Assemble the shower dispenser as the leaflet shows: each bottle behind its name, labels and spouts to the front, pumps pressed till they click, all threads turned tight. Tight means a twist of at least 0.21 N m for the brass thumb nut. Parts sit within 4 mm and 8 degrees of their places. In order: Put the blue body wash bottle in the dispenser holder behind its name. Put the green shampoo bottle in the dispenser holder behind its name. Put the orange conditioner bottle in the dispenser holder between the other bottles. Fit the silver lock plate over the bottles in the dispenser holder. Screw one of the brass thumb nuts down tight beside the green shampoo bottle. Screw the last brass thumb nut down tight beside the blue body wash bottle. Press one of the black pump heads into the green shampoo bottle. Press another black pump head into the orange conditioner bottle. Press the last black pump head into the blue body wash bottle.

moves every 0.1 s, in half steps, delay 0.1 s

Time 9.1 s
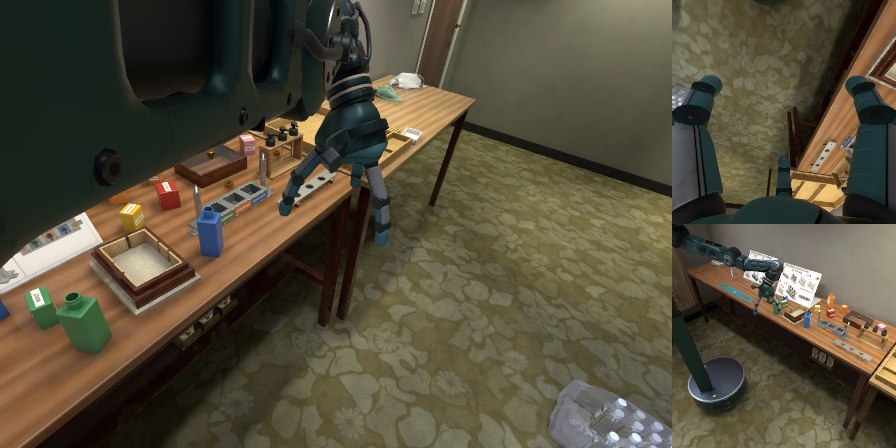C538 R508575363500600500434500575148t500416653i573542653m427542653e486510312

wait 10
B500500497
B500500490
B500500479
B500500468
R504500499 B500500458
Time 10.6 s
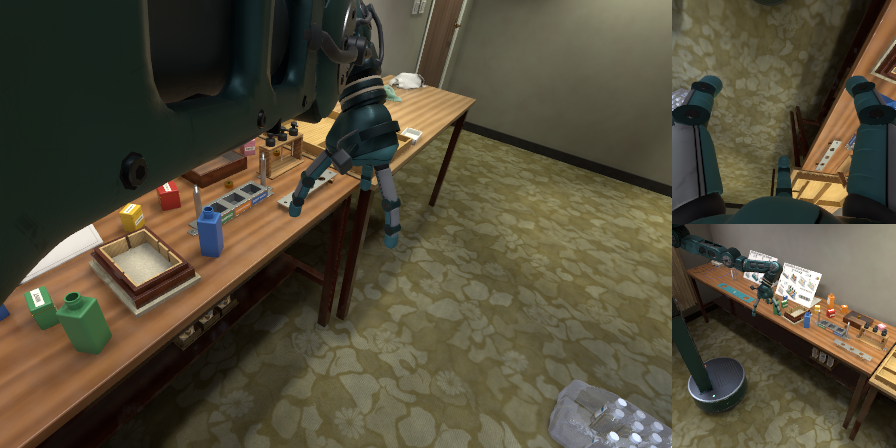C538 R515575362500600500438500579148t500416653i573542653m427542653e491510311

B500500449
B500500441
B500500434
B500500428
R501500498 B500500423
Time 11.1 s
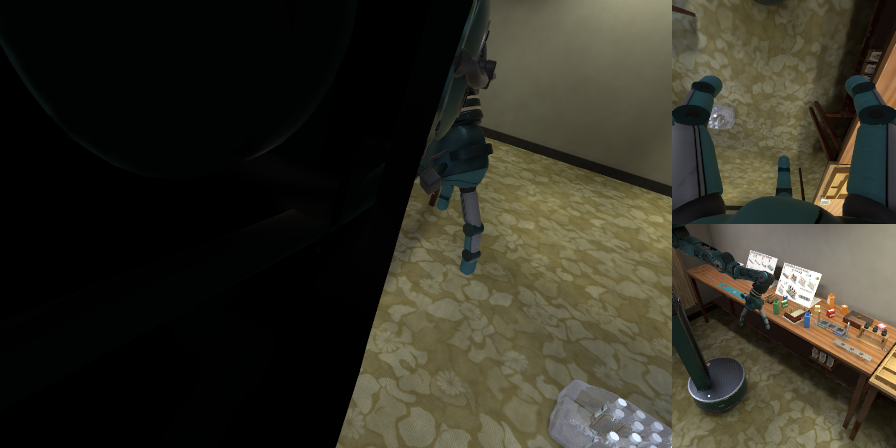C538 R543575353500600500454500589148t500416653i573542653m427542653e507510309

R503500499 B500500419
B500500417
B500500416
B500500416
B500500418
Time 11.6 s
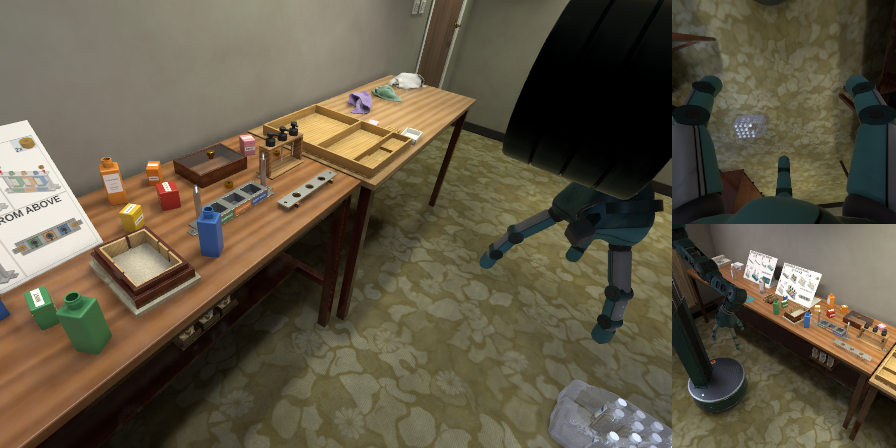C538 R585575327500600500485500599148t500416653i573542653m427542653e538510296

B500500420
B500500426
B500500431
B500500438
B500500446
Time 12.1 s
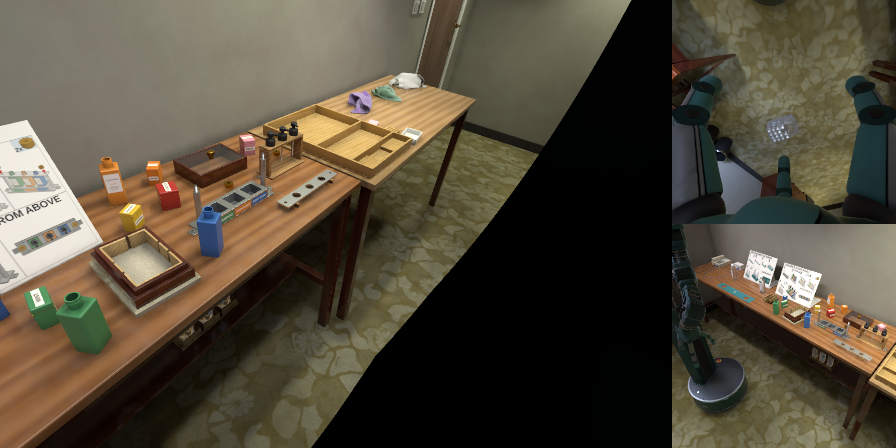C538 R609575300500600500509500600148t500416653i573542653m427542653e555510283

R497498501 B500500455
B500500465
R497500503 B500500475
B500500486
R499500504 B501500495
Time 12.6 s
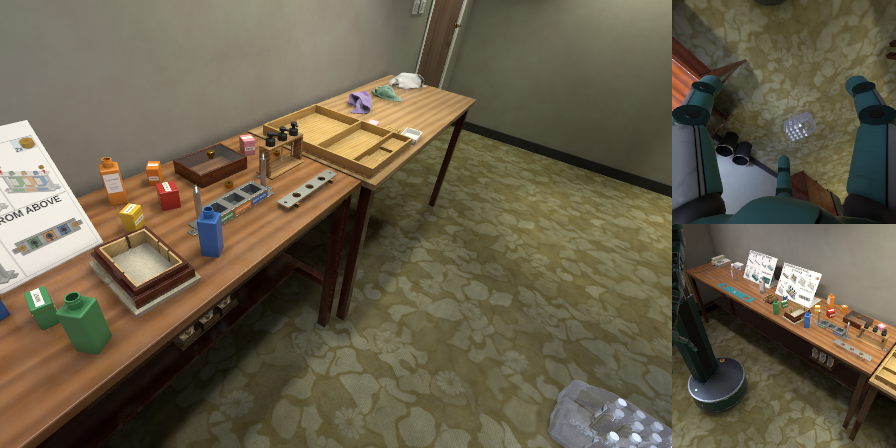C538 R619575283500600500523500597148t500416653i573542653m427542653e564510271

B506500500
B513500502
B522500502
B529500502
B537500503
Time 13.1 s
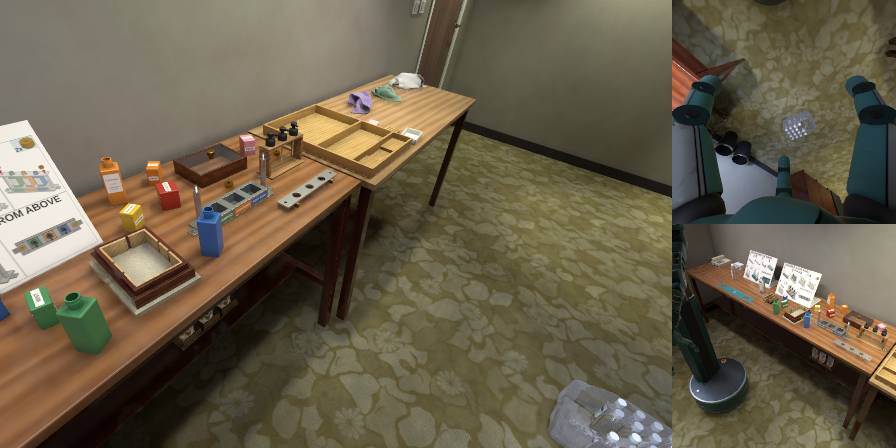C538 R621575288500600500523500597148t500416653i573542653m427542653e566510276

R500502506 B544500503
B551500504
B556500504
B561500504
B566500504
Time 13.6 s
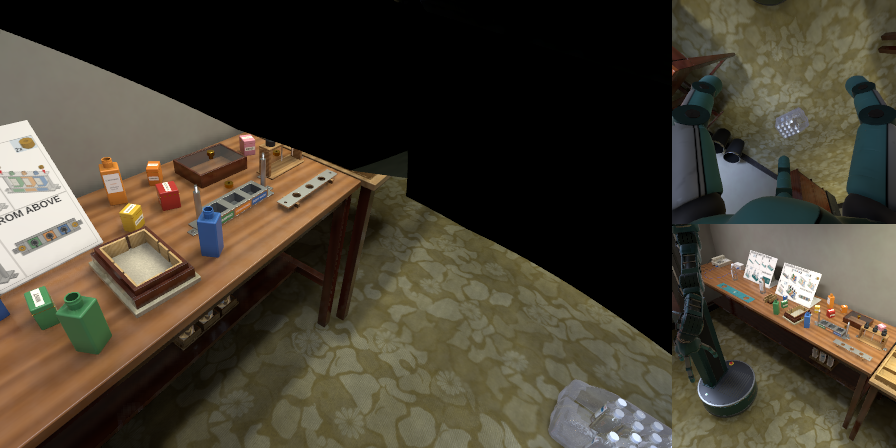C538 R626575318500600500522500598148t500416653i573542653m427542653e572510306

B569500505
B572501505
B573501505
B575500504
B574500503
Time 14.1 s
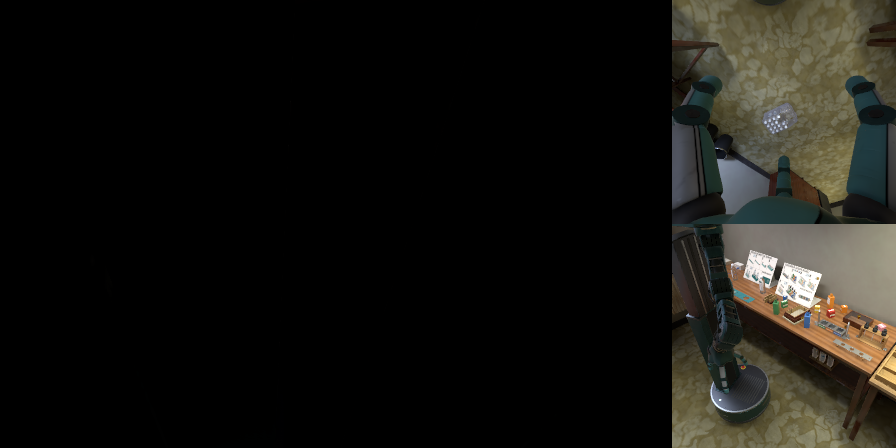C538 R633575358500600500520500598148t500416653i573542653m427542653e579510344

B574500504
B571500505
B569500504
B565500505
B561500504
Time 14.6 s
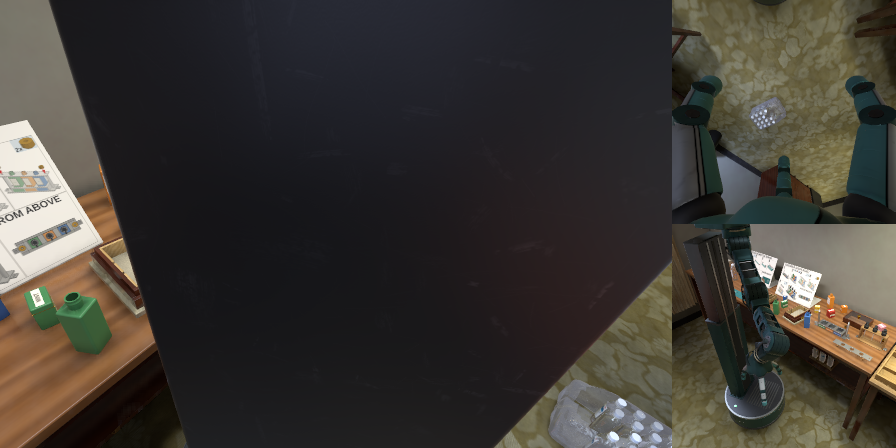C538 R639575392500600500519500598148t500416653i573542653m427542653e584510374

B555500504
B550500503
B543500503
B536500502
B529500502
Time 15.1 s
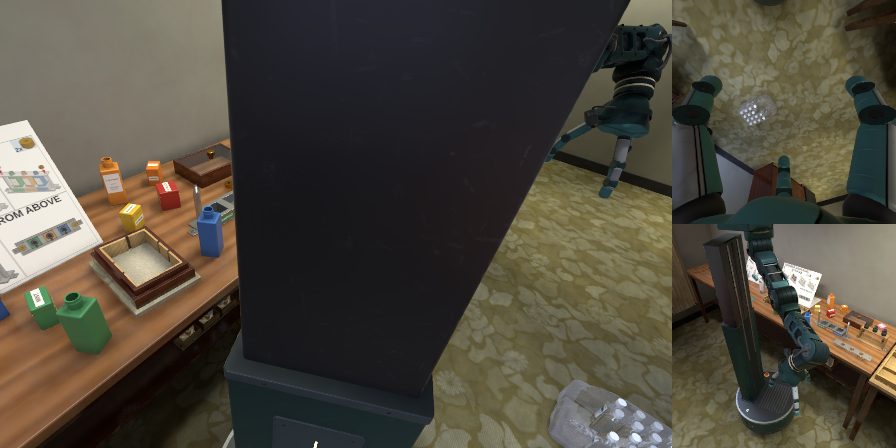C538 R643576420500600500518500598148t500416653i573542653m427542653e588510403

B521500502
B513500501
hold
hold
hold
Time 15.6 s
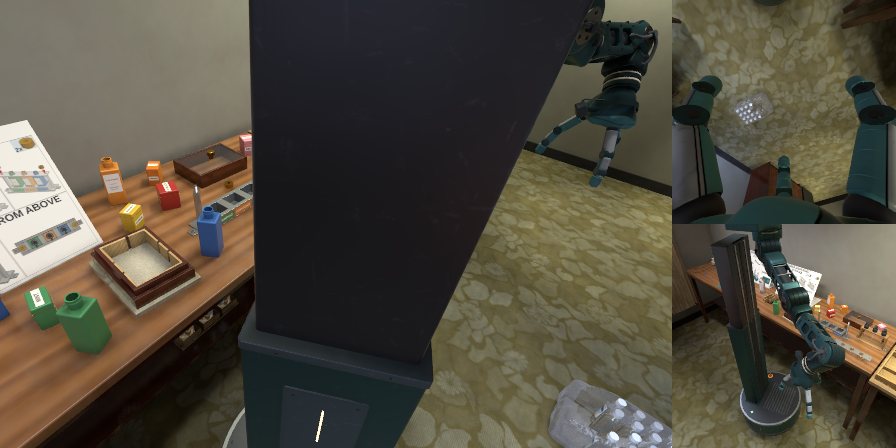C538 R644575428500600500517500598148t500416653i573542653m427542653e590510413

hold
hold
hold
R495514511500496500500t500503500i497498500m503498500
R485530521503492499500t500509500i493496500m507496500
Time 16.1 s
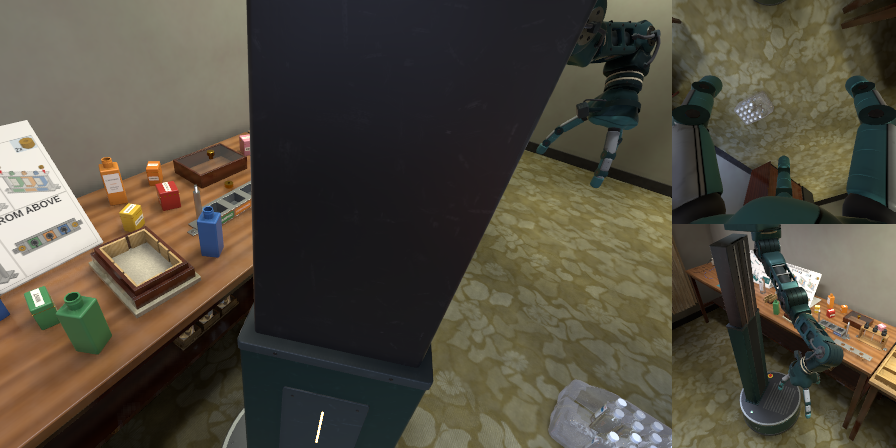C538 R644576428500600500517500598148t500416653i573542653m427542653e590510413

R471554533504492499500t500512500i490494500m510494500
R457572543504494499500t500510500i491495500m509495500
R442584553504500499500t500507500i491495500m509495500
R430588558504508499500t500505500i491495500m509495500
R421588557504518499500t500505500i491495500m509495500
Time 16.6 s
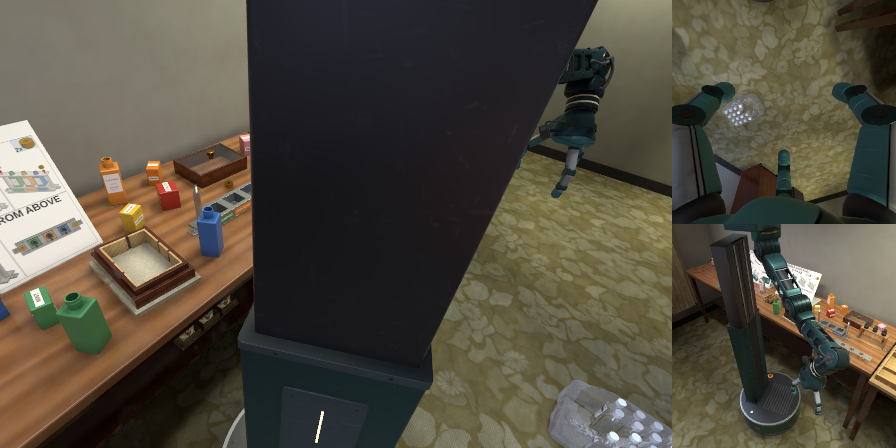C538 R631595440501600504515496599117t500431653i557533653m443533653e581524417

R416584555505524497500t500506500i491495500m509495500
R411580550504532499500t500507500i491495500m510494500
R405576548504538499500t500508500i490494500m510494500
R402572547504542501500t500508500i490494500m510494500
R396570543502546501500t500508500i490494500m510494500
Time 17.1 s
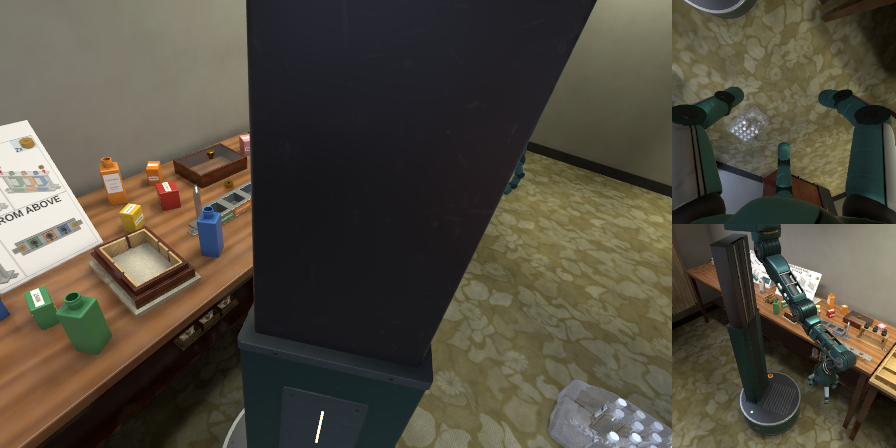C538 R608616453503600506543493590088t500442653i543525653m457525653e568536422

R395562540501550503500t500508500i490494500m510494500
R390556537501552503500t500508500i489494500m511494500
R385548533499554504500t500510500i489494500m511494500
R378542527498554506500t500512500i489494500m511494500
R378532521496550505500t500512500i495497500m505497500
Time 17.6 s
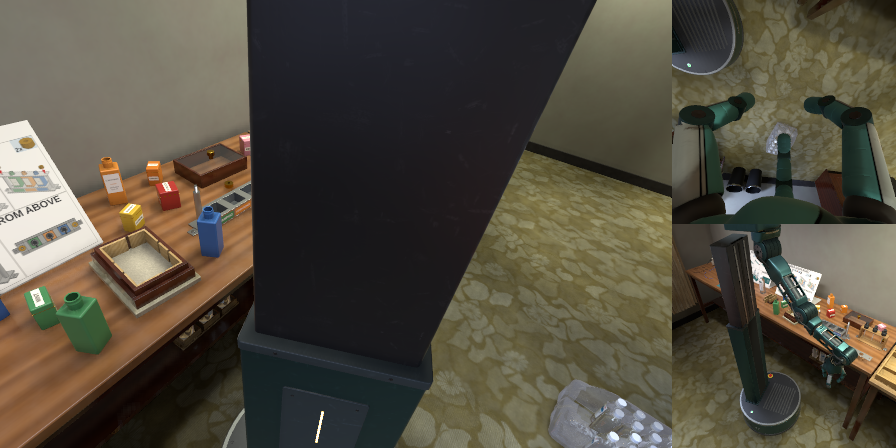C538 R581629462504600504576494565058t500455653i529517653m471517653e557546422

R374526513496546505500t500513499i495497499m505497499
R372516508496540505500t500513499
R370508499496534505500t500511496i484490493m516490493
R371498491496526505500t500501500i499499500m501500500
R371492483497518503500t500501500i499499500m501499500
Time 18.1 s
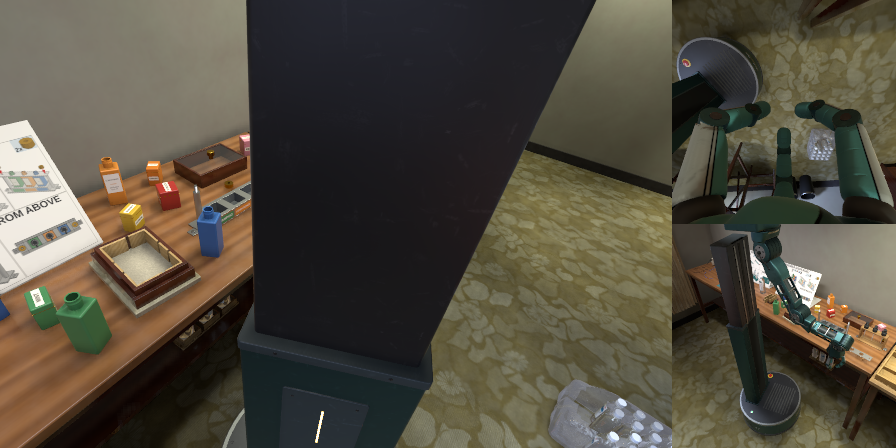C538 R548633464501600499594500533027t500474650i517510650m483510650e538560413

R373488477497512503500t500514496i486492493m514492493
R373484471497510503500t500500501i504502502m496502502
R377480466497506503500t500497502
R378476462t500493503
R378474460499500504500i505503501m495503501
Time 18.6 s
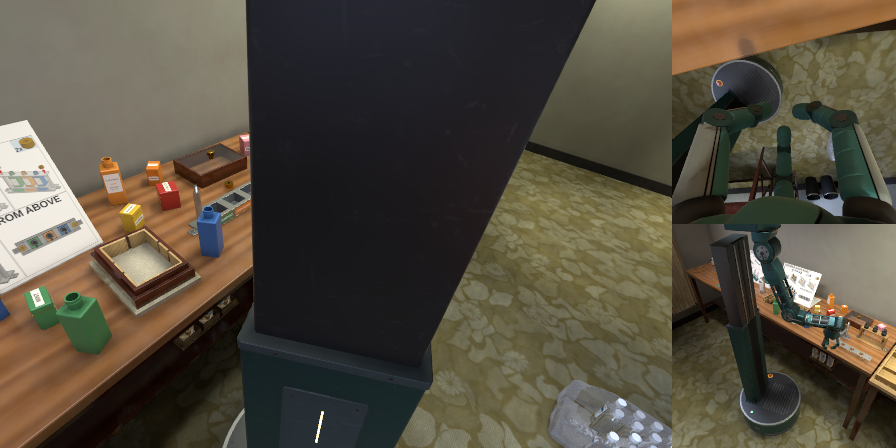C538 R515629456499600496597502525031t500474652i520511652m480511652e523569399

R380474456499498504500
R383472453501496504500
R384472449501494504500
R385472447500490506500
R385474445500488506500
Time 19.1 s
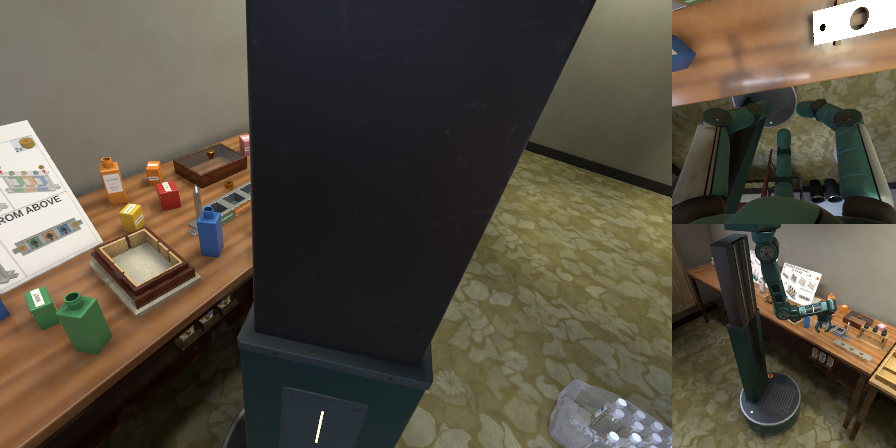C538 R480621442497600496596505529036t500474652i523513652m478513652e514572386

R388476442501486504500
R388478438501484503500
R391482434501480503500
R395488434502478501500
R410494440505480497500
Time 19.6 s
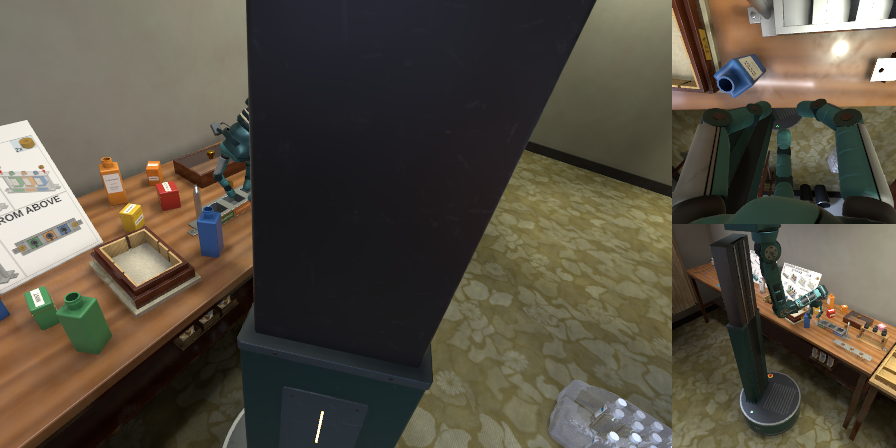C538 R452616425496600496590505544036t500474652i523513652m478513652e509572384

R426498449506484495500
R453506469505490497500
R479514487503496497500
R494512498
hold
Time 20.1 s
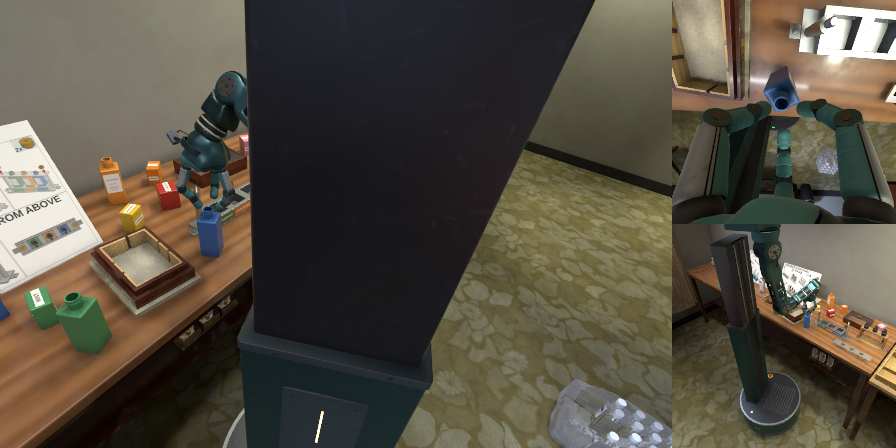C538 R441618418500600500586500551036t500474652i523513652m478513652e504572384

hold
hold
R494506500
R487514502
R489524503
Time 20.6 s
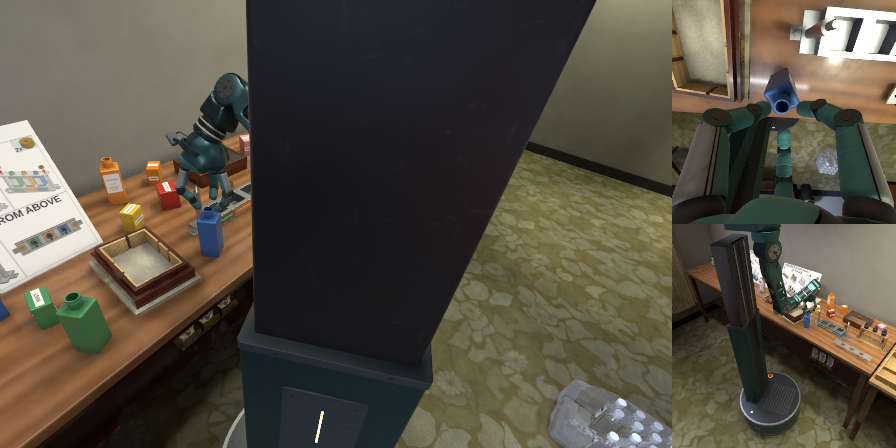C538 R440619418500600500586500551036t500474652i523513652m478513652e504572384

R495532503t500503500i498499500m502499500
R500530500t500505500i496498500m504498500
R500522500t500505500
R500512500t500505500i496498500m504498500
Rt500505500i496498500m504498500
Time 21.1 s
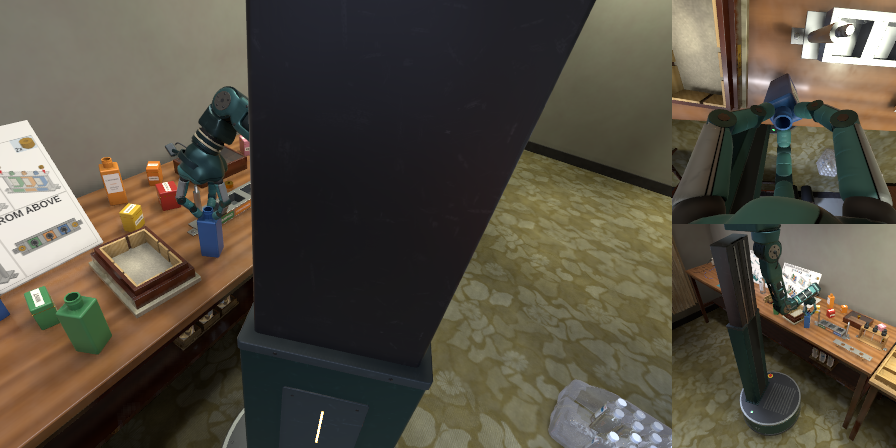C538 R439625419500600500586500551026t500479652i519511652m481511652e504572384

Rt500505500i496498500m504498500
Rt500505500i496498500m504498500
Rt500499500i496498500m499500500
Rt500501500i499500500m501499500
Rt500505498i496498498m506497498
Rt500509496i493496496m510494495
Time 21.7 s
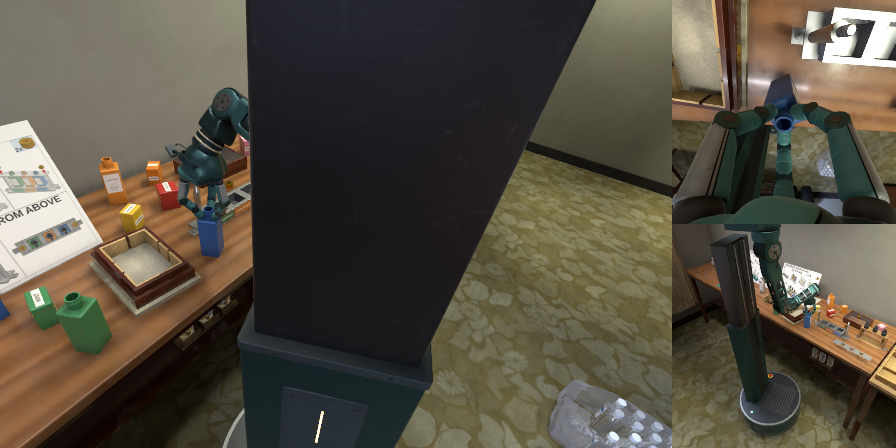C538 R439625419500600500586500551020t500482653i515509653m483510653e504572384

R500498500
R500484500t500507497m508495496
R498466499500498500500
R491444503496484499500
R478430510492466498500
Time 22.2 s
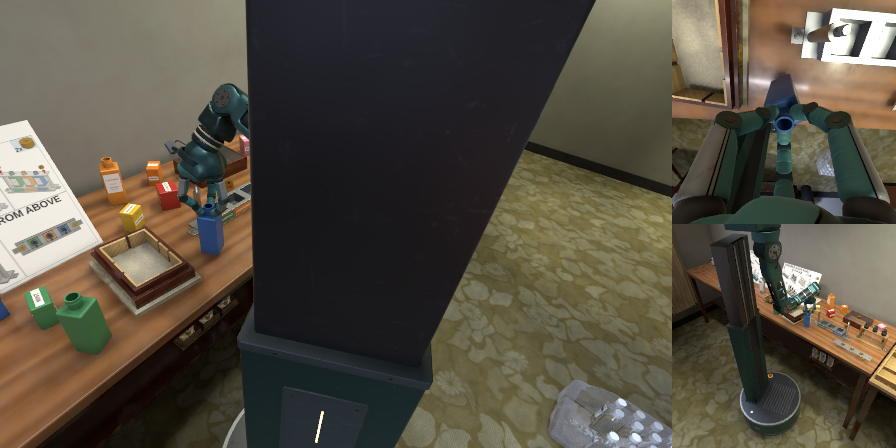C538 R439622419500600500586500551018t500484652i515509652m484509652e504572384

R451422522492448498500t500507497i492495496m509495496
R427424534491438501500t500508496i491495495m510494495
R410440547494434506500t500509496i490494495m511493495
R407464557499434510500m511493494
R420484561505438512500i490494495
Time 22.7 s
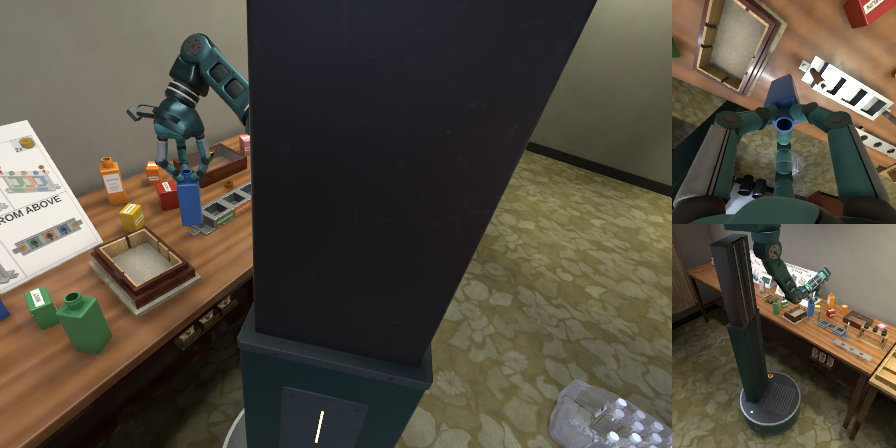C538 R425604425500600494555505584017t500484652i515508652m484509652e484561401

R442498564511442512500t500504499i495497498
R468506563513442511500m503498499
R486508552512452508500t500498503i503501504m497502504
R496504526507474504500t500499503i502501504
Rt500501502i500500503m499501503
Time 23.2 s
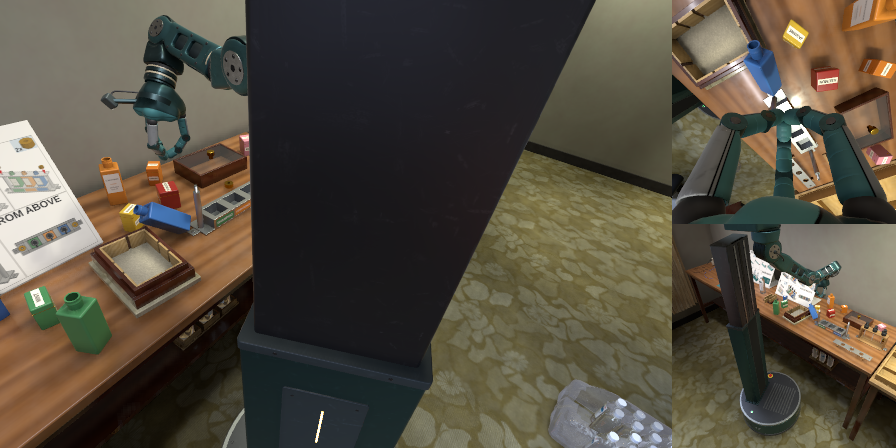C538 R411603441493600501503499600003t500490651i508505651m491505650e466540416

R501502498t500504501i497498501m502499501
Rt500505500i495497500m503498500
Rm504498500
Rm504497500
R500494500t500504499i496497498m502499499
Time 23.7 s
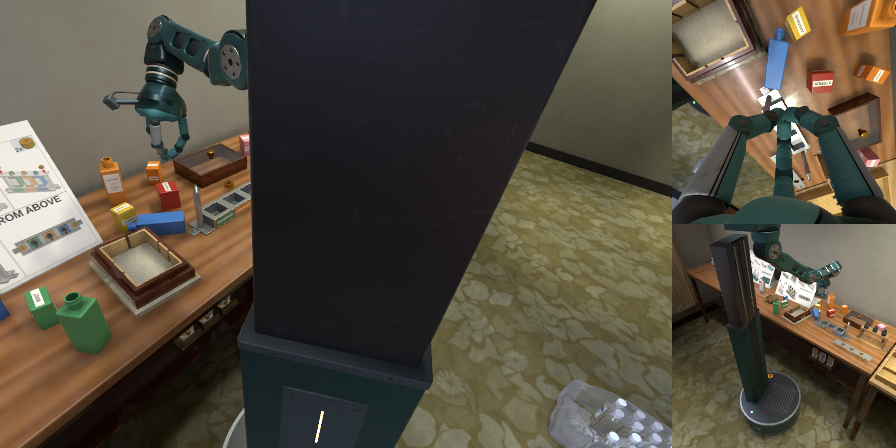C538 R411604442492600501502499600000t500493654i507504654m492505653e466540416

R500486500t500506497i492496496m505497497
R500482500t500503497i496498496m502499497
R500486500t500492499i505503498m494503499
R500492500t500483499i514508499m487508500
Rt500482500i515509500m486508501
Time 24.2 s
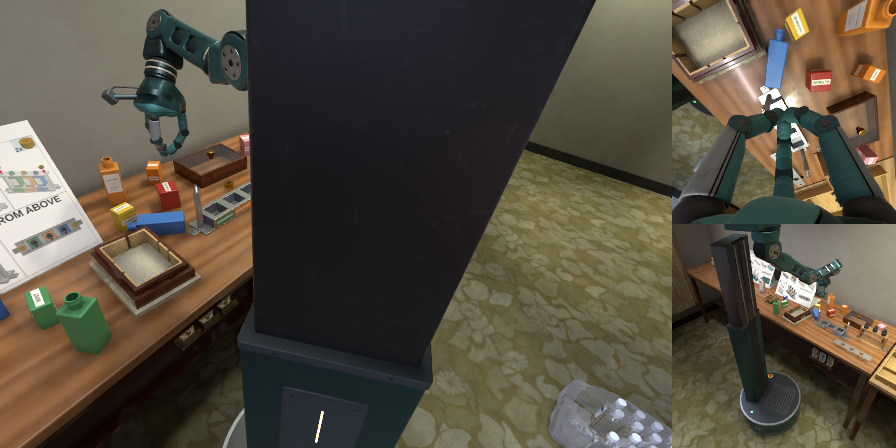C538 R411601442492600501502499600001t500492653i508504653m491505652e466540416

hold
Rm495503500
Rt500501500i501501500m499500500
R496506501500496500500t500496500i504503500m495503500
R492516500503490499500t500490500i509505500m491505500
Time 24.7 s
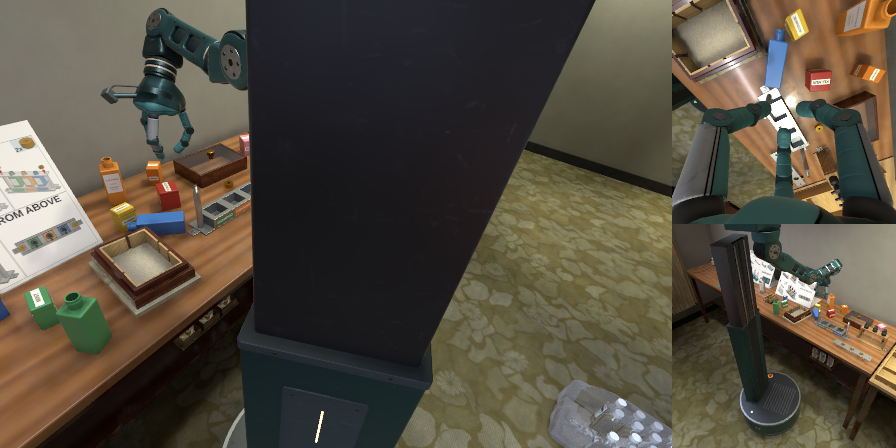C538 R411600442492600501502499600035t500474653i522513653m478513653e466540416

R489524496506472500500t500484500i513508500m487508500
R487528494511452499500t500483500i515509500m485509500
R490526491513438500500t500484500i515509500m485509500
R493520489512430502500
R495514490512428502500
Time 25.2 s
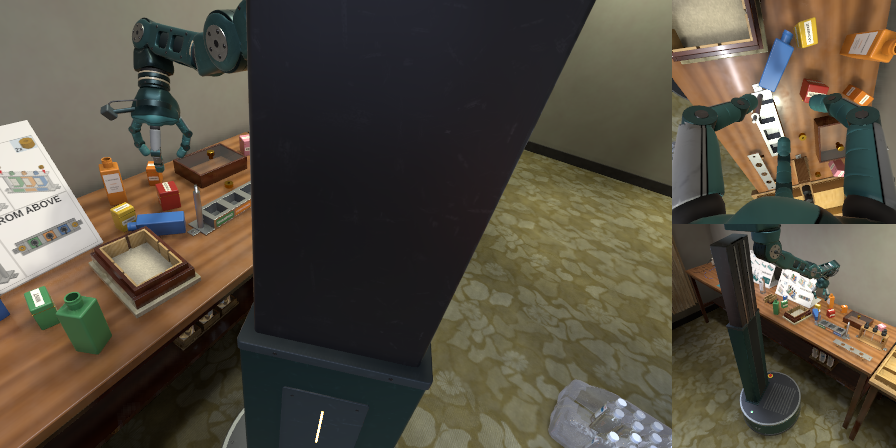C538 R408606441492600505472492596074t500454653i539522653m461522653e460533416

R494508492512428502500
R494506492511426499500
R492502491509426497500
R492494491509428497500
R492490491508428494500
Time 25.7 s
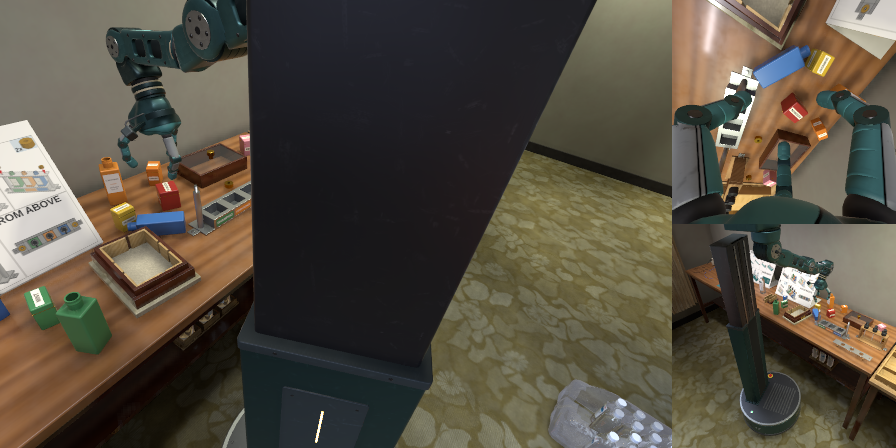C538 R406608439487599508416484552086t500449653i544526653m456526653e453529410

R494488494505428491500
R492480493503426490500
R492476493503426490500
R492472493501428490500
R490466493499428489500
